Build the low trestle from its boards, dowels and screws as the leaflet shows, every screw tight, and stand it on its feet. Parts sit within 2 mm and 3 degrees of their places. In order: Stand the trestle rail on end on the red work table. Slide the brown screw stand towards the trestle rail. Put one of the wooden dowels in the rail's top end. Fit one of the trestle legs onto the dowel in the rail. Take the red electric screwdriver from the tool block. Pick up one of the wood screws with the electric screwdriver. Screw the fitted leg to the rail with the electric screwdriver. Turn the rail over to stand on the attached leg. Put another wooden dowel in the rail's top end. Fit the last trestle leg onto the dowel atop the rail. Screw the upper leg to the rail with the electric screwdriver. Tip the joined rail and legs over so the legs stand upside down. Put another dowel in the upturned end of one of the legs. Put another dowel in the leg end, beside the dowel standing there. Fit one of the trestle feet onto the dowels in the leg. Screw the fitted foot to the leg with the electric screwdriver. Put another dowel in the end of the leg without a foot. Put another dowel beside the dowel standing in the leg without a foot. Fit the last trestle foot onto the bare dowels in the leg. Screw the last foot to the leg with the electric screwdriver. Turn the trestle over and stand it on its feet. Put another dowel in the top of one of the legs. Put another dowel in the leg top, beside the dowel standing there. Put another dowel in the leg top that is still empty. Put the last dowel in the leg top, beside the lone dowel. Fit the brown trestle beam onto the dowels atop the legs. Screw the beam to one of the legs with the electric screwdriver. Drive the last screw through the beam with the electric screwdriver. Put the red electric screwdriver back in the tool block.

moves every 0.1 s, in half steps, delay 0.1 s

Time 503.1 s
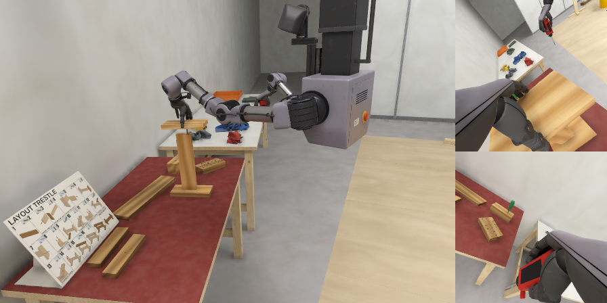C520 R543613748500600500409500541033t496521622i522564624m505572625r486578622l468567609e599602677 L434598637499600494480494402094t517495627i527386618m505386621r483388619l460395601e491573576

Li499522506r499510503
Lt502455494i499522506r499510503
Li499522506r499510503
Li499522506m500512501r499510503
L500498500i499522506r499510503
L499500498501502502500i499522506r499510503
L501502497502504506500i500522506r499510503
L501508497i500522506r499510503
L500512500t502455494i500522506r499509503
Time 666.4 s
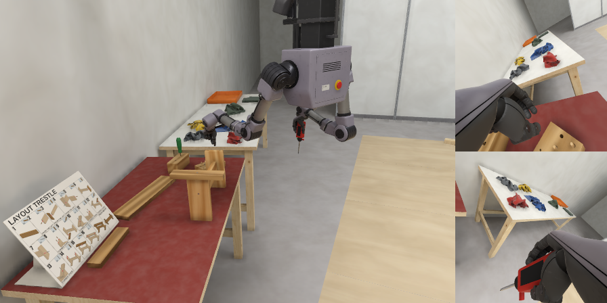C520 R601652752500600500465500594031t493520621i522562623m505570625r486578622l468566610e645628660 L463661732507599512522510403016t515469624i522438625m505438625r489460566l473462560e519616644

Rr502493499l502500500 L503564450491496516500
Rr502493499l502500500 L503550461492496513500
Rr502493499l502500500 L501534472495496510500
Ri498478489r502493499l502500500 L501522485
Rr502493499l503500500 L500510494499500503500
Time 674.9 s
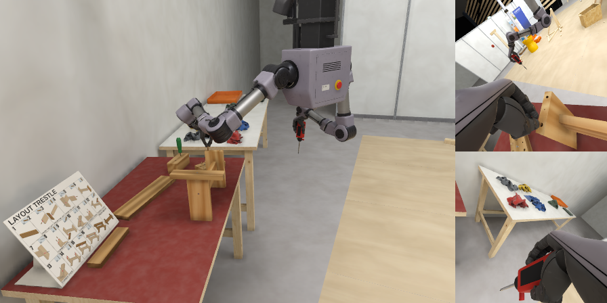C520 R601652751500600500465500594031t493520621i522561623m505570625r486578622l468566610e645628660 L460634655502600508416506447000t515462624i521448625m505448625r488457558l472461552e480591574

Rr502493499l503500500 L500508500
Rr502493499l503500500 L500508500
Rr502493499l503500500 L500508500
Rr502493499l503500500 L501510502t500494498m500504498l500500501
Rr502493499l503500500 L501510502t501493498i500503499
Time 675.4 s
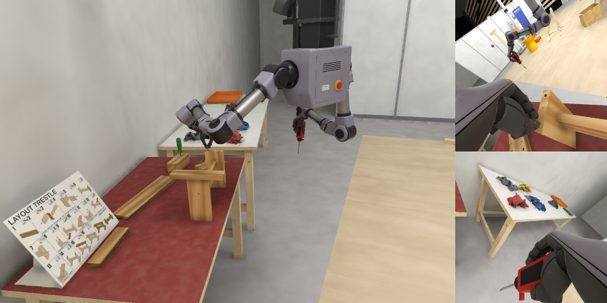C520 R601652751500600500465500594031t493520621i522561623m505570625r486578622l468566610e645628660 L459636655502600508415506447000t515462624i521449625m505448625r488457558l472461552e481592574

Rr502493499l503500500 Lt501492497r500500499l500500499
Rr502493499l503500500 L501506502m500504498
Rr502493499l503500500 L501504502l500499498
Rr502493499l503500500 L503500501r500500499
Rr502493499l503500500 L501496502t500492498
Rr502493499l503500500 L501496502
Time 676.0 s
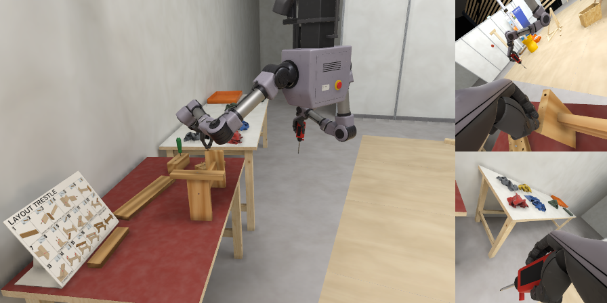C520 R601653751500600500465500594031t493520621i522561623m505570625r486578622l468566610e645628660 L459636655502600508415506447000t516462624i521448625m505449625r488458556l472460551e481593575

Rr502493499l503500500 Lt500494499i500502499m500503499
Rr502493499l503500500 Lt500494498i500503499r500500501l500501501
Rr502493499l503500500 Lt500493498
Rr502493499l503500500 Lt500492497m500504498
Rr502493499l503500500 Lr500500499l500499500
Rr502493499l503500499
Rr502493499l503500499
Rr502493499l503500500 Ll500500499
Rr502493499l503501500
Rr502493499l503500500
Rt518547484r502493499l503500500 L501502502i500504499r500499500
Rr502493499l503500500 Lt500494498i500502499m500502498r500500501l500500501
Rr502493499l503500500 Lt500500499i500496500m500496500r500501505l500501504
Rr502493499l503500500 Lt500506500i501489500m500490500r500503507l501504506
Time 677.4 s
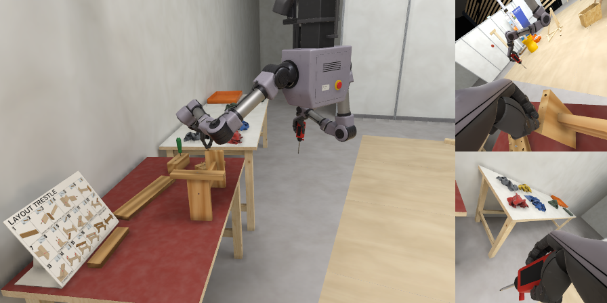C520 R601652751500600500465500594031t493520621i522561623m505570625r486578622l468566610e645628660 L460636655502600508416506447000t515462624i521448625m505448625r488457557l472460551e481593575

Rr502493499l503500500 Lt499507500m500490500r500501505l501502506
Rr502493499l503500500 Lt499507500i501493500r500501505l500501505
Rr502493499l503501500 Lt500503500
Rr502493499l503501500 Lr500501503
Rr502493499l503500500
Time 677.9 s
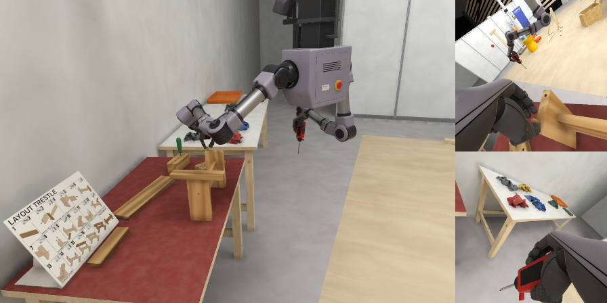C520 R601652751500600500465500594031t493520621i522561623m505570625r486578622l468566610e645628660 L460636655502600508416506447017t515470624i522437625m505438625r489460566l473463559e481593575

Rr502493499l504500500 L500502500t500499500
Rr502493499l504500500
Rr502493499l504500500 L500500500
Rr502493499l504500500
Rr502493499l504500500
Rr502493499l504501500
Rr502493499l504501500
Rr502493499l504501500
Rr502493499l504500500
Rr502493499l504500500
Rr502493499l504500500 L499494498
Rr502493499l504500500 L500474500
Rr502493499l504500500 L500454506500498500500
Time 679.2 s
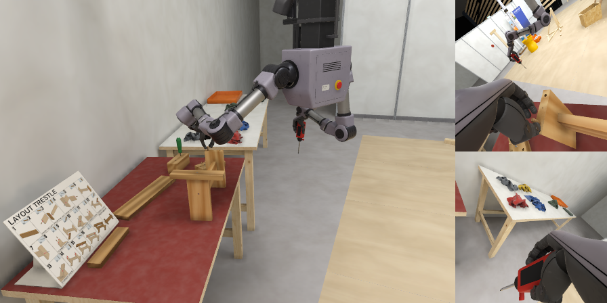C520 R601652752500600500465500594031t493520621i522561623m505570625r486578622l468566610e645628660 L460636655502600508416506447016t515469624i522437625m505438625r489460566l473463559e481592574

Rr502493499l504501500 L498440524500492500500
Rr502493499l504501500 L500448547502486499500
Rr502493499l504501500 L504484575504478499500
Rr502493499l504500500 L510524592502474499500
Rr502493499l504500500 L514548593502472499500
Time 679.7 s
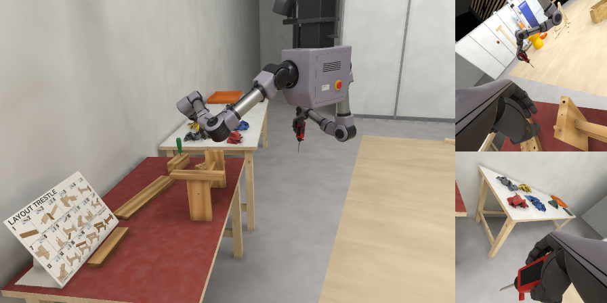C520 R601653751500600500465500594031t493520621i522562623m505570625r486578622l468566610e645628660 L459625664501600509421506439016t515469624i522437625m505438625r489460566l473463559e479593580

Rr502493499l504500499 L515560590502472499500
Rr502493499l504500499 L515566584500472500500
Rr502493499l504501500 L519570582500472500500
Rr502493499l504501500 L520568580501472502500
Rr502493499l504501500 L520572578501472502500
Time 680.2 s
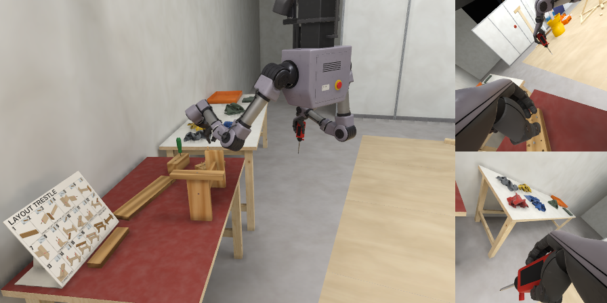C520 R601652752500600500465500594031t493520621i522561623m505570625r486578622l468565609e645628659 L463640687500600510438508422016t515469624i522437625m505438625r489460566l473463559e495614605

Rr502493499l504500500 L520570578501472502500
Rr502493499l504500500 L522570579499472503500
Rr502493499l504500500 L522572579499474503500
Rr502493499l504500500 L525572580499474503500
Rr502493499l504501500 L523570577499474503500
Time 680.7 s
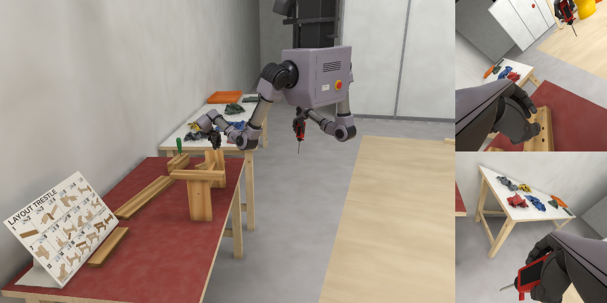C520 R601652751500600500465500594031t493520621i522561623m505570625r486578622l468566610e645628659 L468658707498600509460507409016t515469624i522437625m505438625r489460566l473463559e512621625

Rr502493499l504501500 L525568576499472503500
Rr502493499l504501500 L522562567499476503500
Rr502493499l504500500 L520550555499480503500
Rr502493499l504500500 L514536538499486504500
Rr502493499l504500500 L508522523
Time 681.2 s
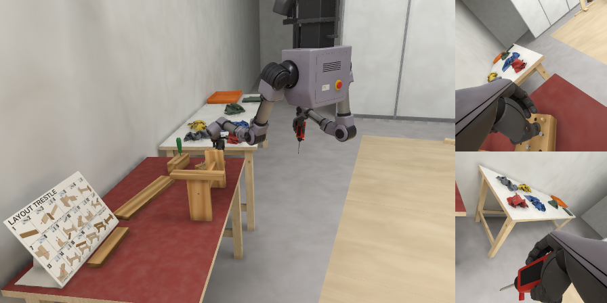C520 R601652752500600500465500594031t493520621i522561623m505570625r486578622l468566610e645628659 L474674725497600507480506402016t515469624i522437625m505438625r489460566l473463559e522619641

Rr502493499l504500500 L503512509501496502500
Rr502493499l504501500
Rr502493499l504501500
Rr502493499l504501500
Rr502493499l504500500
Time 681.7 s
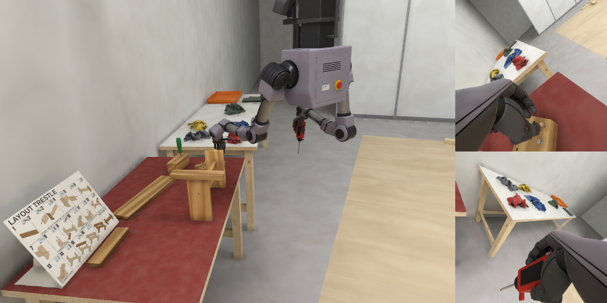C520 R601652751500600500465500594031t493520621i522561623m505570625r486578622l468566610e645628660 L475677728495600507484506401016t515469624i522437625m505438625r489460566l473463559e524618643

Rr502493499l504500500
Rr502493499l504500500
Rr502493499l504500500
Rr502493499l504500500
Rr502493499l504500500
Rr502493499l504500500 L501508502
Rr502493499l504501500 L503520501
Rr502493499l504501499 L503528501
Rr502493499l504500499 L502530499
Rr502493499l504500500 L500524500
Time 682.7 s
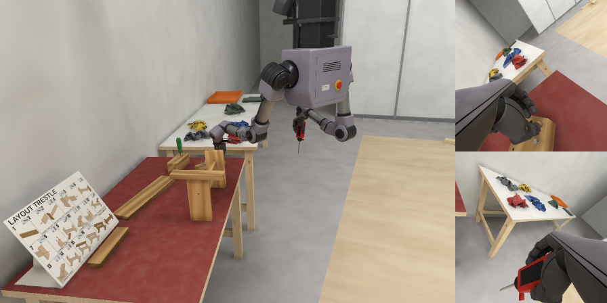C520 R601652751500600500465500594031t493520621i522562623m505570625r486578622l468566610e645628660 L475680728495600507484506401016t515469624i522437625m505438625r489460566l473463559e524618643

Rr502493499l504501500 L498518501
Rr502493499l504501500 L498510501
Rr502493499l504501500
Rr502493499l504500500
Rr502493499l504500500 Li500501500m500502500
Rr502493499l504500500 Lt500497500i500504500m500504500
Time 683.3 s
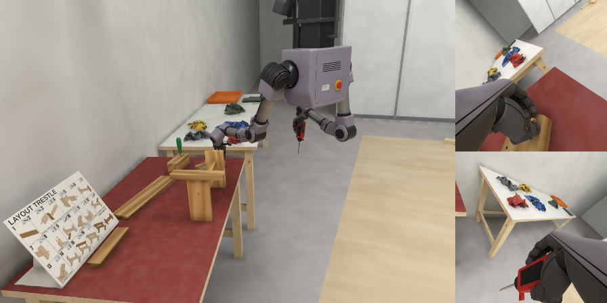C520 R601652751500600500465500594031t493520621i522561623m505570625r486578622l468566610e645628660 L475684728495600507484506401016t515469624i522437625m505438625r489460566l473463559e523618644

Rr502493499l504501500
Rr502493499l504501500 Lt500497500i500504500m500504500
Rr502493499l504500500 Lt500497500i500504500m500504500
Rr502493499l504500500 Li500504500m500504500
Rr502493499l504500500 Lt500497500i500504500m500504500
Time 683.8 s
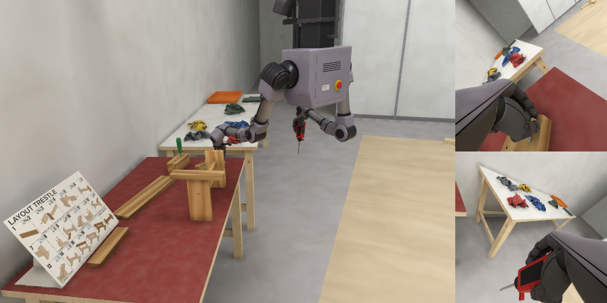C520 R601652751500600500465500594031t493520621i522561623m505570625r486578622l468566610e645628660 L475684728495600507484506401006t515465624i521443625m505444625r489460566l473463559e523618644

Rr502493499l504501500 Lt500497500i500504500m500504500
Rr502493499l504501500 Lt500497500i500505500m500504500
Rr502493499l504501500 Lt500499500i500501500m500500499
Rr502493499l504500500 Lt500494498i500502499m500501499r500499498l500500499
Rr502493499l505500500 Lt501492497i500502498m500502498r500500497l500500497
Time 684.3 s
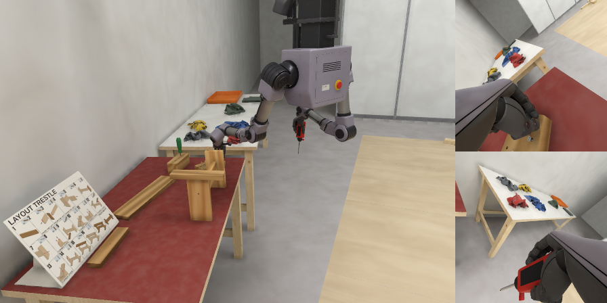C520 R601652751500600500465500594031t493520621i522561623m505570625r486578622l468566610e645628660 L475684728495600507484506401001t515463624i521447626m505447625r489460566l473463559e523618644

Rr502493499l505500500 Lt501494498r500500497
Rr502493499l504500500 Lt501495499i500504499m500504499r500500497l500500497
Rr502493499l504501500 Lt500495499r500500497l500500498
Rr502493499l504501500 Lr500500497l500500498
Rr502493499l504501500 Lt500493498r500500497l500500498
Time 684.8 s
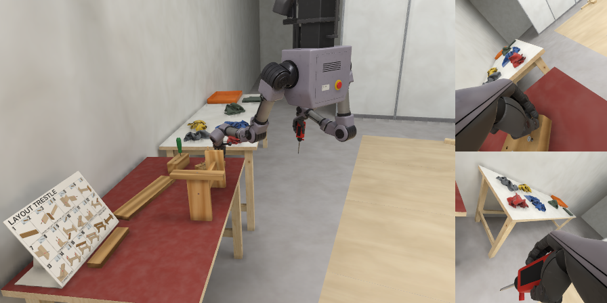C520 R601652751500600500465500594031t493520621i522561623m505570625r486578622l468566610e645628660 L475684728495600507484506401000t515462624i521447625m505448625r489460561l473463555e523618644

Rr502493499l505500500
Rr502493499l505500499 Lm500504498r500499498l500499498
Rr502493499l505500499 L503502501t501493498i500504499
Rr502493499l504501500 Lr500499498
Rr502493499l504501500 Li500504498r500499499l500499499
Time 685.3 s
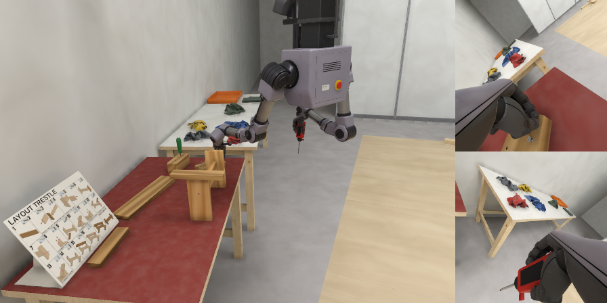C520 R601652751500600500465500594031t493520621i522561623m505570625r486578622l468565609e645628660 L475684728495600507484506401000t515461624i521448625m505448625r488459558l473462552e523618644

Rr502493499l504501500 Lt501492497r500499499
Rr502493499l505500500 L500502500
Rr502493499l505501500
Rr502493499l505501500 L500484500r500499499l500499499
Rr502493499l505501500 L502462499
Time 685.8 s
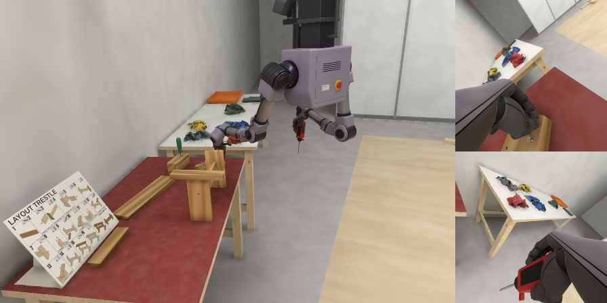C520 R601652751500600500465500594031t493520621i522561623m505570625r486578622l468566610e645628660 L475684728495600507484506401000t515461624i521448625m505448625r488458556l472461552e523618644

Rr502493499l505500500 L502434493498504501500
Rr502493499l505500500 L500414481498510501500
Rr502493499l505500500 L498416454500520500500
Rr502493499l505501500 L498428424499530498500
Rr503493499l505501500 L500442404499538498500
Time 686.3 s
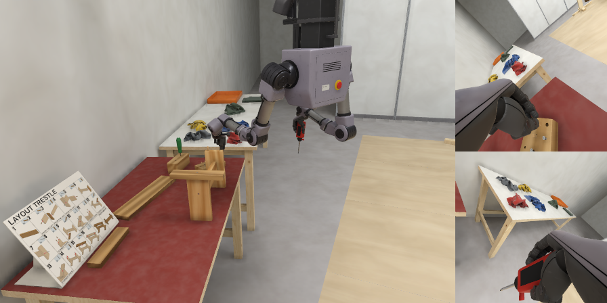C520 R601652752499600500465500594031t493520621i522561623m505570625r486578622l468565610e645628660 L475666722495600507474505404000t516461624i521448625m505448625r488457556l472460551e524620639

Rr503493499l505501500 L500444398499542498500
Rr503493499l505501500 L500446400499542498500
Rr503493499l505501500 L500446398499542498500
Rr503493499l505500500 L500444398499542498500
Rr503493499l505500500 L500444398497542499500
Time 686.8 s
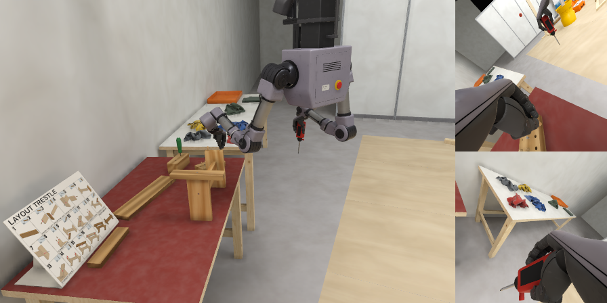C520 R601652752499600500465500594031t493520621i522561623m505570625r486578622l468566610e645628660 L476652696497600509442505419000t516461624i521448625m505448625r488457556l472460551e514623618

Rr503493499l505500500 L498446401497540497500
Rr503493499l505501500 L500446400499542496500
Rr503493499l505501500 L500446400499542496500
Rr503493499l505501499 L499446403499540498500
Rr503493499l505500499 L499448409499538498500
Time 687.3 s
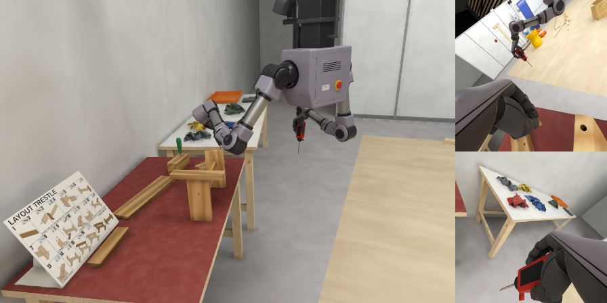C520 R601652751499600500465500594031t493520621i522561623m505570625r486578622l468566610e645628660 L476638671500600508417504444000t516461624i521448625m505448625r488457556l472460551e495613592

Rr503493499l505501500 L499456422499532496500
Rr503493499l505501500 L501466442499524496500
Rr503493499l505501500 L499478462499516498500
Rr503493499l505500500 L499490479501508497500
Rr503493499l505501500 L499496492
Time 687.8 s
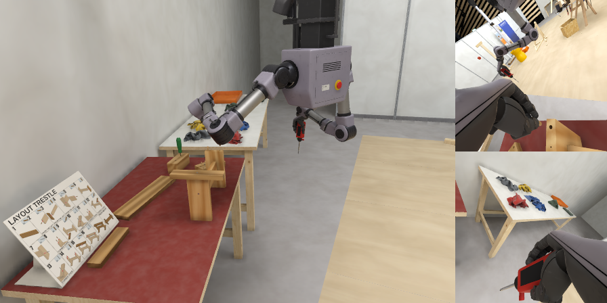C520 R601652751499600500465500594031t493520621i522561623m505570625r486578622l468566610e645628660 L476629655502600507407505464000t516461624i521448625m505448625r488457556l472460551e482592573

Rr503493499l505501500
Rr503493499l505501500
Rr503493499l505500500
Rm500485494r503493499l505500500
Rr503493499l505500500
Rr503493499l505501500
Rr503493499l505501500 L500500500
Rr503493499l505501500 L499504496
Rr503493499l505501500 L497512492498502501500
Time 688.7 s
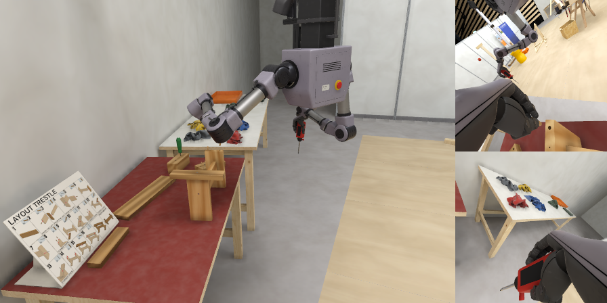C520 R601652751500600500465500594031t493520621i522562623m505570625r486578622l468566610e645628660 L476629654503600508407506465000t516461624i521448625m505448625r488457556l472460551e481590571

Rr503493499l505501500 L498518490
Rr503493499l505500500 L499520492
Rr503493499l505500500 L499516496
Rr503493499l505500500 L499514498
Rr503493499l505501500 L500512500
